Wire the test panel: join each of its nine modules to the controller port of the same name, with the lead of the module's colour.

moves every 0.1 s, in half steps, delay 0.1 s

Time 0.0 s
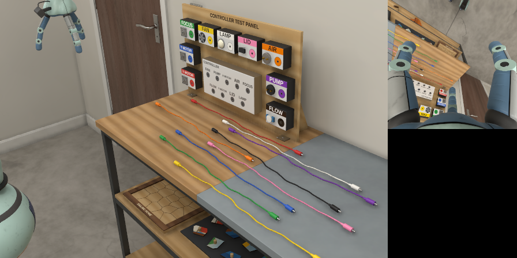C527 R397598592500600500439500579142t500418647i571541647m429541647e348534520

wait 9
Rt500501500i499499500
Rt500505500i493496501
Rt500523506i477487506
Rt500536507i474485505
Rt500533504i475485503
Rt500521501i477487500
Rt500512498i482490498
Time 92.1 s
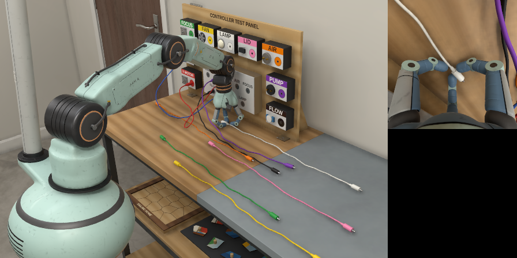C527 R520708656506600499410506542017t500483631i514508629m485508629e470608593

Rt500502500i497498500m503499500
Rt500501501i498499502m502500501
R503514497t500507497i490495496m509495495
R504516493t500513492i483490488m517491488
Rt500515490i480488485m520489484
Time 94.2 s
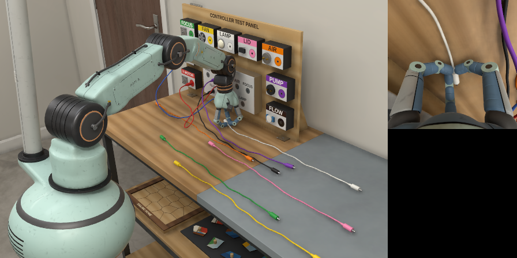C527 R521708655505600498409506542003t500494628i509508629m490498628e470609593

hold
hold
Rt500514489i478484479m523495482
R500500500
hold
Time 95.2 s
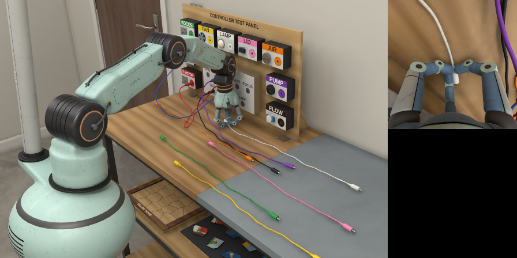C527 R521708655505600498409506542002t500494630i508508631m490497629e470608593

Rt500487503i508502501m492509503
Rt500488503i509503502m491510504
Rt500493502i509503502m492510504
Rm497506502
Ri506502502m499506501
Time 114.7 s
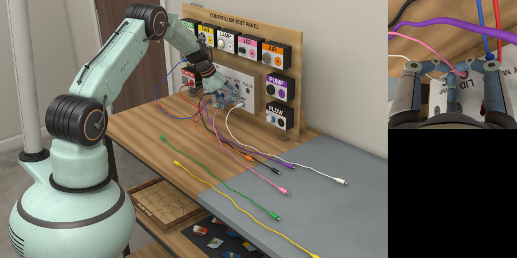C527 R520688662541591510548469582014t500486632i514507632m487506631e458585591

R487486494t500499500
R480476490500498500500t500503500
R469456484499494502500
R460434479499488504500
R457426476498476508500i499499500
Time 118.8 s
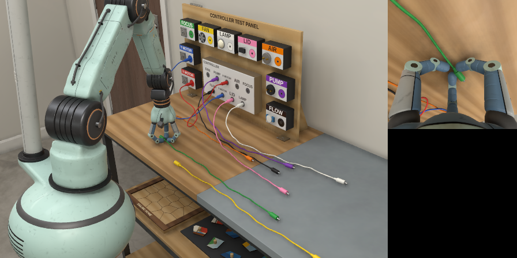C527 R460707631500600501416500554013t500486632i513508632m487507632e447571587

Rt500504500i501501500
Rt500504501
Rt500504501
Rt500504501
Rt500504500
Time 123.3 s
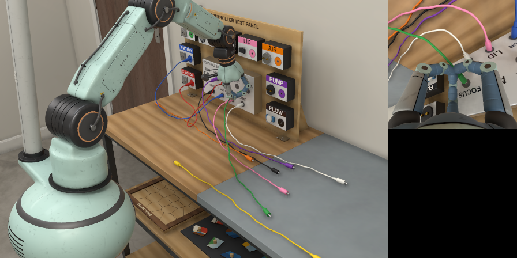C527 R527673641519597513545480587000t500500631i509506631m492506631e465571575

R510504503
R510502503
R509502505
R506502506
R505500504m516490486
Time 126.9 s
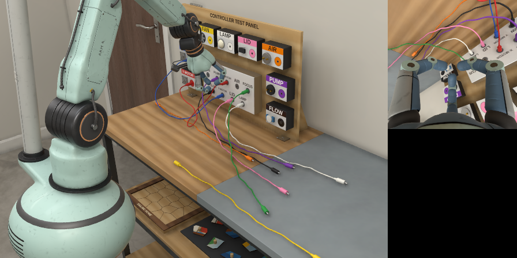C527 R505653624532592523551463578022t500481632i517510633m484509632e443545553

B500503500
B500508500
B500513500
B501519500
B501524500
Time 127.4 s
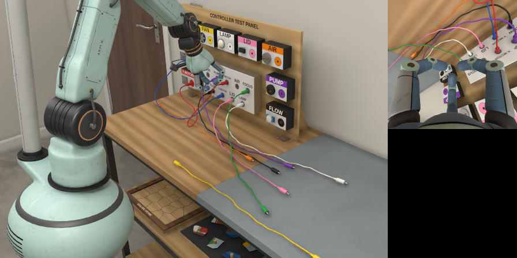C527 R504653626531592523551463578022t500481632i517509633m484509632e442545555

B501527500
B500530500
B500533500
B501535500
B501536500
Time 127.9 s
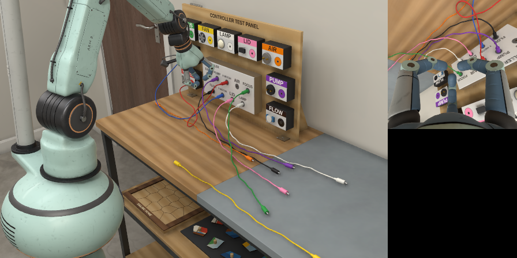C527 R496653637531592523551464578022t500481632i517509633m484509632e433545568

B501536500
B501535500
B501533500
B500531500
B500527500
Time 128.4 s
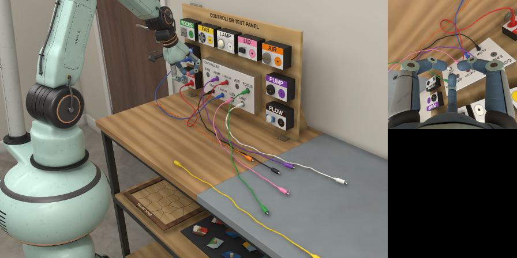C527 R483653654531592523551464578022t500481632i517509633m484509632e421545583

B501523500
B501519500
B500514500
B500508500
hold
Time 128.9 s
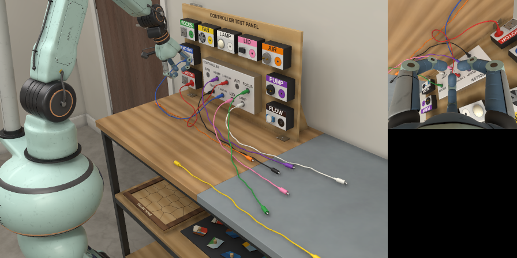C527 R476653664531592522551464578022t500481632i517509633m484509632e414545593

hold
hold
hold
hold
hold
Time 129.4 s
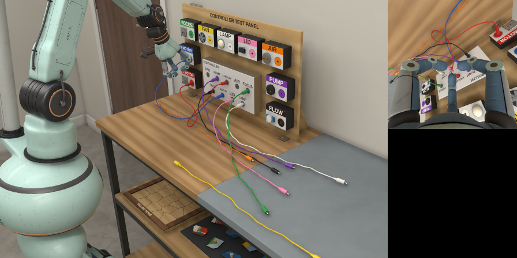C527 R476653664531592523551463578022t500481632i517509633m484509632e414545593

hold
R488502519497484503500
R471506539494466506500
R458510560491450508500
R449512576491438510500
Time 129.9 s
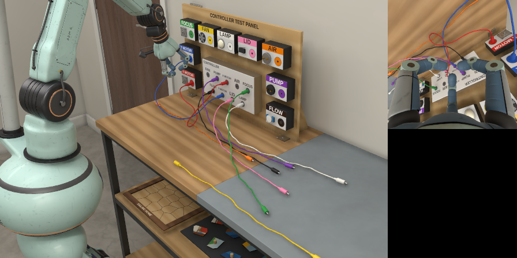C527 R473654668527593524542467584022t500481632i517509633m484509632e414546595

R443512581488432511500
R443512581487432508500
R443512581486430506500
R443514581484432503500
R443514581485432502500
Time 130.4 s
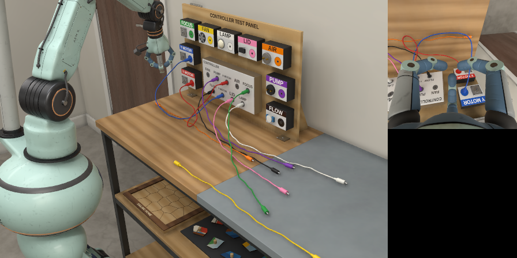C527 R457657690504598521486480597022t500481632i517509633m484509632e417555610

R443516583485432500500
R443520581485432495500
R444528579487434494500
R452542573489444495500
R465558566492454493500
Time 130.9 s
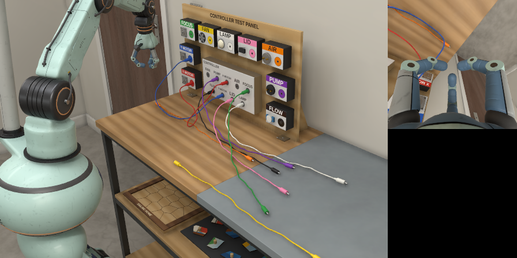C527 R443661710497600507434493575022t500481632i517509633m484509632e415573631

R481578555495470496500
R493590544499484497500
R501580530501492498500
R504560520
R503534509
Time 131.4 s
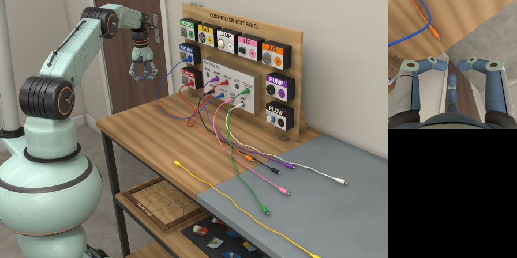C527 R437682725500600499414500551022t500481632i517509633m484509632e413598645

hold
hold
hold
R506534500502498501500
R511566497
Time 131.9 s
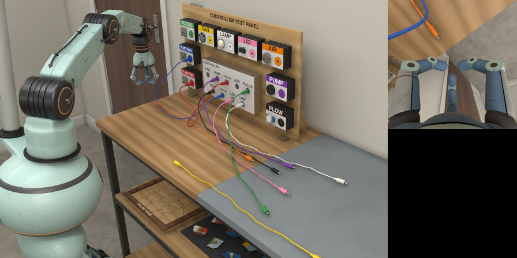C527 R437687726500600500414500551022t500481632i517509633m484509632e413602646

R513572492500498500500
R512556487
R518538476
R525524466
R533512460
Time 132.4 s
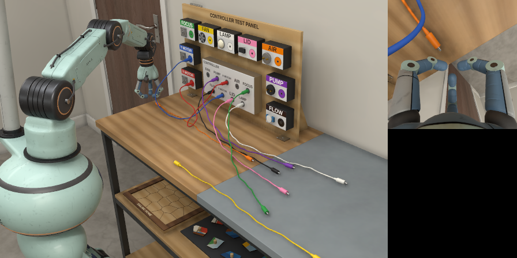C527 R441702723500600500413500549022t500481632i517509633m484509632e416607646

R537504455
R535500456
R532500458
R525504468
R517508478
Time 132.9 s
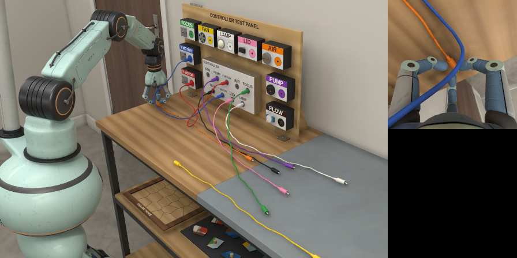C527 R450704712500600501413500549022t500481632i517509633m484509632e421598641

R507512490
R503518497
R500518500
R500512500
hold
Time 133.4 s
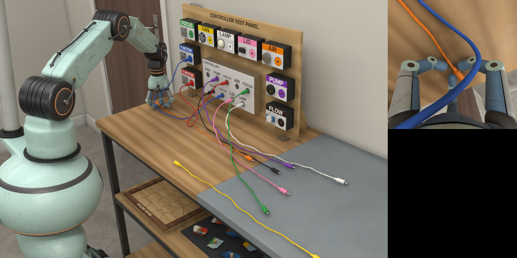C527 R452707709500600500413500549022t500481632i517509633m484509632e423598641

hold
Rt500504500i496498500m504498500
hold
Rt500504500i496498500m504498500
Rt500504500i496498500m504498500
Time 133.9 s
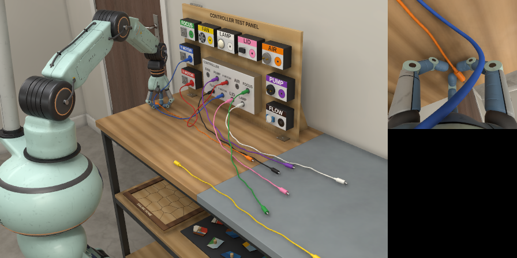C527 R452708709500600500413500549016t500484632i514508632m486508632e423598641

Ri501500500m500501500
Rt500504500m499501500
Rt500504500
Rt500504500
Rt500504501
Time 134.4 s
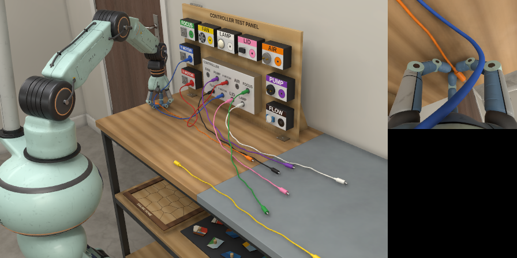C527 R452708709500600500413500549012t500489632i514508632m487508632e423598641

Rt500504501
Rt500504500
Rt500505500
Rt500505500
Rt500505500
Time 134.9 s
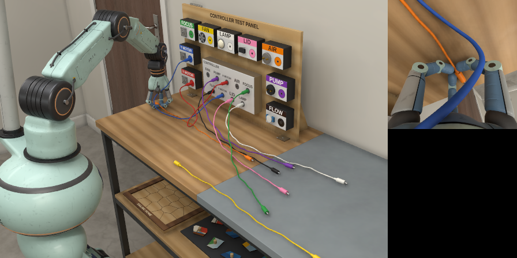C527 R452708708500600500413500549009t500495632i514508632m486508632e423598641

Rt500506495i490494494m510494494
Rt500512489i481489485m519489485
Rt500517483i475485477m524486478
Rt500515487i479487481m519489483
Rt500511492i486490489m515491489
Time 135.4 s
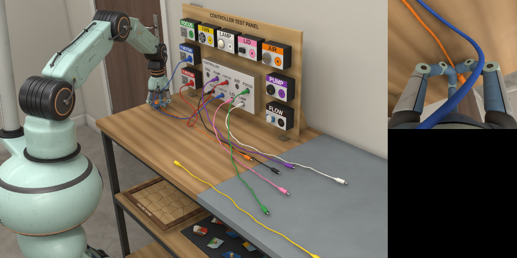C527 R452708709500600500413500549000t500501630i509507630m491505630e423599641

Rt500510492
Rt500511492
Ri485490488
hold
Rm516491487
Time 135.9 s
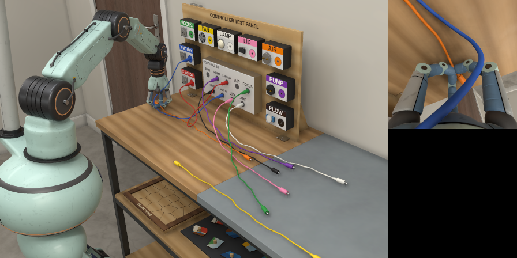C527 R452708709500600500413500549000t500500631i509507631m491505631e423599641

Rt500512490
R497498501
R491490503
R480484504
R459484504
R442486499
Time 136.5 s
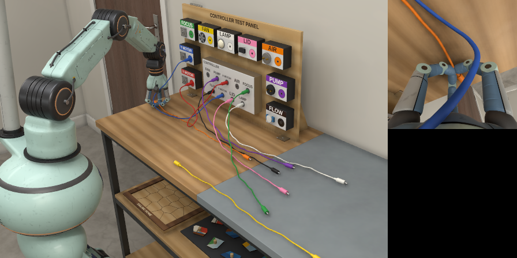C527 R450706709500600500413500549000t500500631i509507631m491505631e422597641

R435492488
R432494477
R435498461
R444498445
R458496432
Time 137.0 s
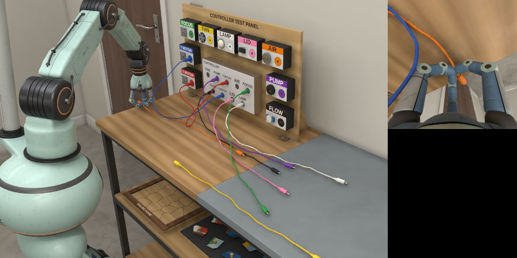C527 R433704704500600501413500549000t500500631i509507631m491505631e414586639

R480492424i485489487
R505488418
R519486420
R520488435
R514492454
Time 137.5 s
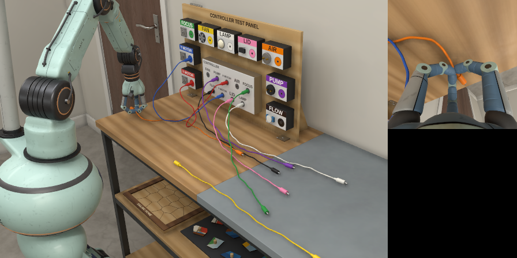C527 R429702684500600501413499549000t500500631i509507631m491505631e414572630

R507496479
hold
hold
hold
hold
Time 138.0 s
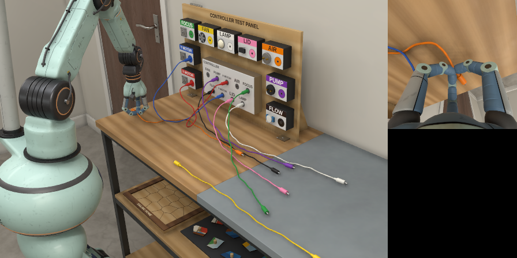C527 R431700678500600501413500549000t500500631i509507631m491505631e415569627

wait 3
R501500496
R510498480
R523496459
R535492435
R544490419
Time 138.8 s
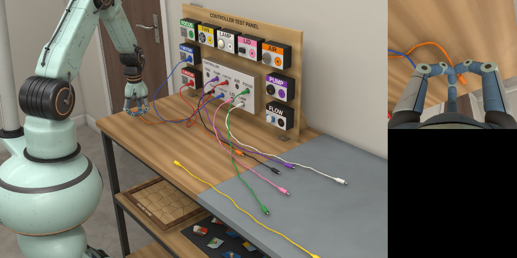C527 R432700675500600501413500549000t500500631i509507631m491505631e416567625

R550486415500504500500
R553480416500508500500
R559472420502512501500
R564466424502516501500
R570462430501524503500
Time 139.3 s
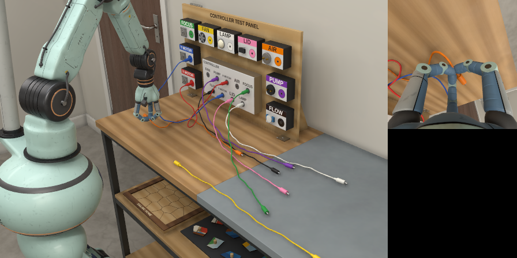C527 R445696653500600502415499553000t500500631i509507631m491505631e423558611

R574460445503532503500t500513490i484489486m517491486
R581460469508546502500t500512490
R590460488510558501500i485489487m516491487
R594460506511566499500t500513489i484489485m517490485
R595458517513570500500t500514487i481488483m519489483
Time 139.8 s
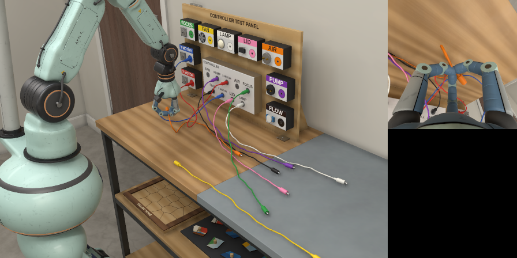C527 R468684639499600509441492580000t500501631i509507631m491505631e428553598

R595460519513574498500t500516485i480486480m521488480
R595462519514574496500t500517485i479486479m522488479
R596470522513574493500
R595480523511572491500t500515486i480487481m520488481
R592496527511566491500t500516486m521488481
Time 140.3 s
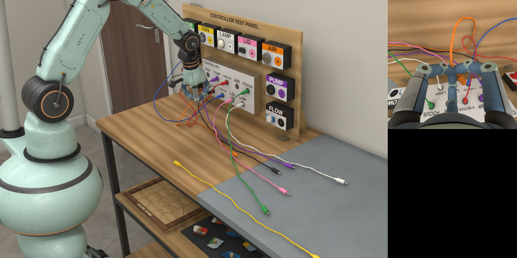C527 R495674644511598518505482598000t500501631i508507631m491505631e434556596

R586508527509556492500t500516485i479486479m522487479
R565512527504534493500
R543512524t500516485i478485479
R521508515501502498500t500515487i480486481m519490481
Rt500512490i484488486m516492486
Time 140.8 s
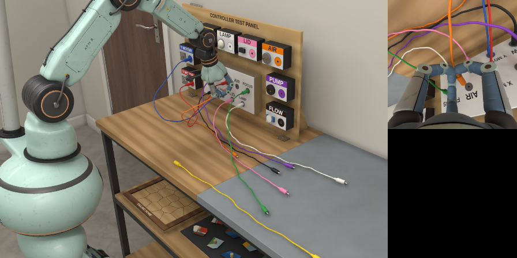C527 R514675650523596516542475587000t500502631i508507631m493503631e442565601

Ri484488487
Rt500508494i488490491m512496491
Rt500507495i489491493m511497492
Rt500507494
R500500500m513497491
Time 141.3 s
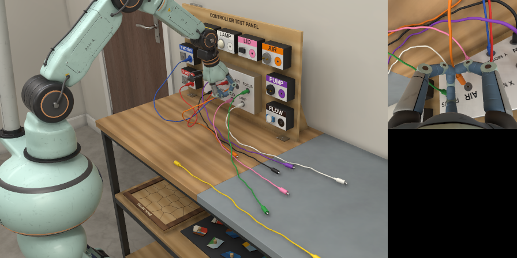C527 R516675652524596516542475587000t500501632i509507632m490501632e442565601

R508498507499496504500i489491491
R517496514496492505500
R517498512497494503500
R514504509
R511504505
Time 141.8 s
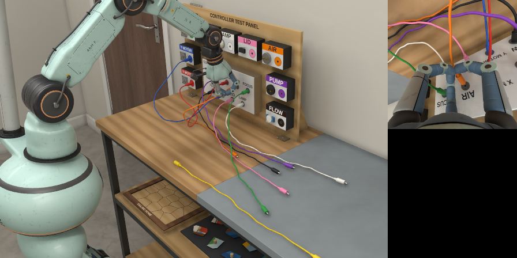C527 R518675654521597515539477589000t500501632i509507632m490502632e444568602

R510504503
R510502503
R509502505
R507500504
R507500504t500509493i488491491m514496490
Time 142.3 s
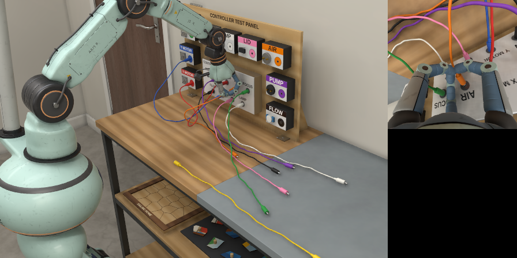C527 R521676655520597515540477589000t500501632i509507632m490501632e446571603

R507496504503506497500t500511491i485490488m516495487
R507490504508512494500t500513489i483489485m519494485
R509484505513514493500t500514487i481488483m521493482
R513484506513518492500t500516485i479487480m522492479
R515488507513518492500t500517484i478486478m524491477
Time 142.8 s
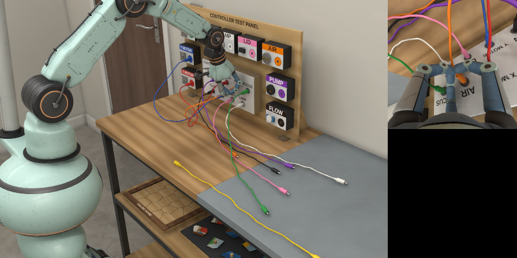C527 R522674655525595519545472585000t500501632i509507632m490501632e445569602

R514494509511514493500
R512498508508508496500
hold
hold
R509498505m523491478
